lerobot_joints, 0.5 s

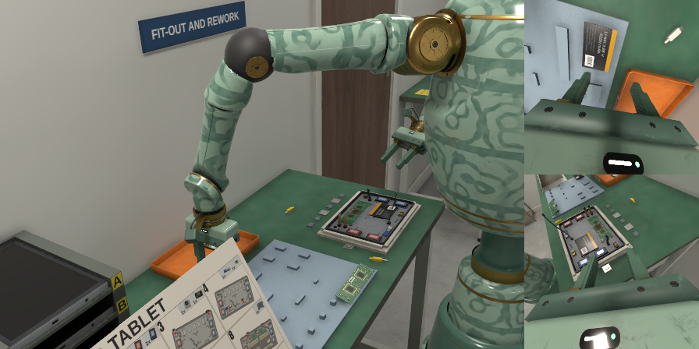R joints 48 5 -58 37 -98 85 -129, 454 28 105, -27 82 -51, 95 31 0, 50. L joints -10 98 -61 84 138 -23 -83, 137 643 81, 2 -1 -100, 76 65 1, 72. Torso joints 478. Base. Camera -778 769 717, 88 -23 -41, -28 -96 -5
{"right_j1.pos": 48.0, "right_j2.pos": 5.4, "right_j3.pos": -57.9, "right_j4.pos": 37.1, "right_j5.pos": -97.6, "right_j6.pos": 85.3, "right_j7.pos": -129.0, "right_grip.pos": 46, "left_j1.pos": -10.1, "left_j2.pos": 97.7, "left_j3.pos": -61.5, "left_j4.pos": 84.4, "left_j5.pos": 137.7, "left_j6.pos": -23.3, "left_j7.pos": -83.2, "left_grip.pos": 66, "t1.pos": 478.4, "forward.pos": 0.0, "left.pos": 0.0, "turn_left.pos": 0.0}

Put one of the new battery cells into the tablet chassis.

{"right_j1.pos": 47.9, "right_j2.pos": 5.5, "right_j3.pos": -57.8, "right_j4.pos": 37.3, "right_j5.pos": -97.7, "right_j6.pos": 85.2, "right_j7.pos": -128.9, "right_grip.pos": 46, "left_j1.pos": -3.6, "left_j2.pos": 94.9, "left_j3.pos": -75.7, "left_j4.pos": 81.0, "left_j5.pos": 153.3, "left_j6.pos": -18.8, "left_j7.pos": -103.2, "left_grip.pos": 66, "t1.pos": 478.4, "forward.pos": 0.2, "left.pos": 0.0, "turn_left.pos": 0.0}
